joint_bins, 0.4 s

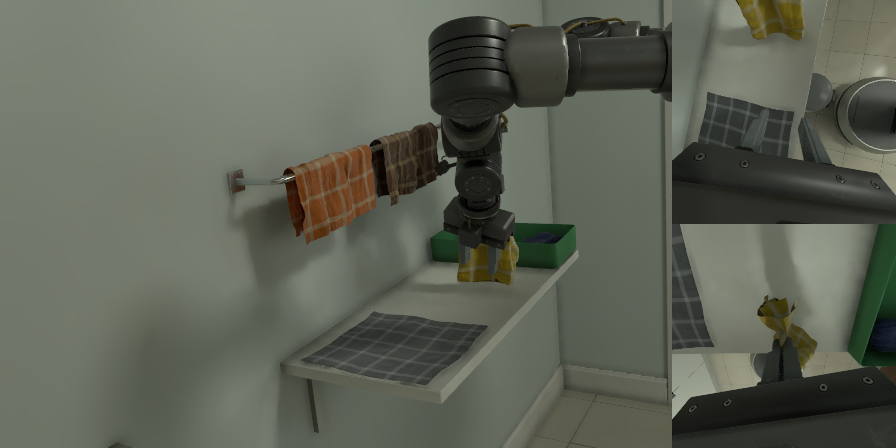R joints 96 -2 -114 58 -72 18 139, 618 -60 954, 0 0 -100, 22 -97 0, 3. L joints 99 36 -119 111 -36 -7 67, 542 146 955, 24 -42 -87, -96 -1 -27, 42. Torso joints 783. Base. Camera 41 1253 1339, 57 -79 -23, -82 -56 -12

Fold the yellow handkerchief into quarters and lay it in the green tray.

136 134 124 136 131 128 105 0 128 128 128 128 128 128 128 98 128 128 128 128
